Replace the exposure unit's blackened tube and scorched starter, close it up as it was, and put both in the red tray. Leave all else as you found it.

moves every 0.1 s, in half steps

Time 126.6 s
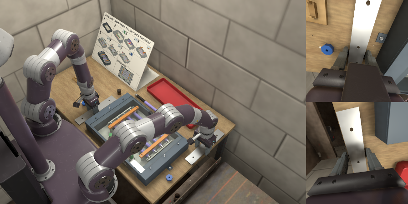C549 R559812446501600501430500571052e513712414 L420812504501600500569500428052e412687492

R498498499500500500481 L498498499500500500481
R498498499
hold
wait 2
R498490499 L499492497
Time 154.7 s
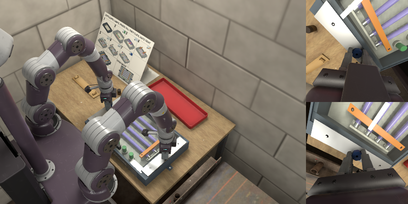C549 R513794428500600500515500599027e489675405 L444794498499600500484500401027e422674476

R498498499500614500500 L501500498498614499500
R498498499500614500500 L501500498500614500500
R498498499500612500500 L501500498500614500500
R498498499500612500500 L501500498500614500500
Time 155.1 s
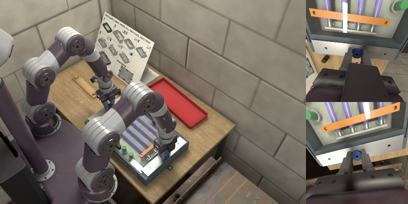C549 R513794428500600501582499557027e489675405 L444794498500600500417500444027e423674476

R498498499500614500500 L501500498500614500500
R500498500500614500500 L501498498500614500500
R500498500500610500500 L501498498500610500500
R500498500500586500500e495504497 L501498498500586500500e503500502
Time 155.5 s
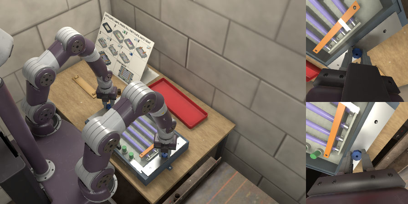C549 R513794428500600501598500479027e489675405 L444794498500600501403500523027e423674476

R500498500500558500512 L501498498500558500512
R500498500500528500500 L501498498500530500500
R500498500500510500500
hold
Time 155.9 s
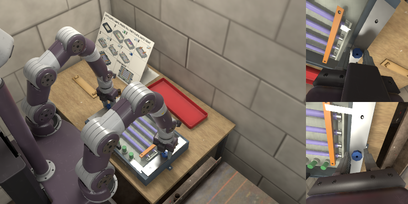C549 R513794428501600501588500453039e488675405 L445794498500600501412500548039e423674476

hold
L497500498
hold
hold
hold
